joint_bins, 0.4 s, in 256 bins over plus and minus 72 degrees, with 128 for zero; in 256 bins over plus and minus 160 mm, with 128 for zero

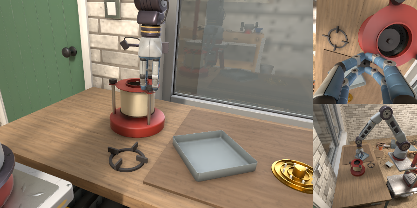R joints 7 31 110 0 38 -26, 733 -67 184, 1 0 -100, 95 32 1, 0, tips 19 -5 146, 18 7 146, -18 5 145, -18 -7 146. Torso joints 522. Camera 119 -330 402, 86 33 -39, 38 -93 4

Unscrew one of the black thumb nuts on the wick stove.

128 128 128 128 128 37 0 128 128 128 128 128 128 128 128 128 128 128 128 128
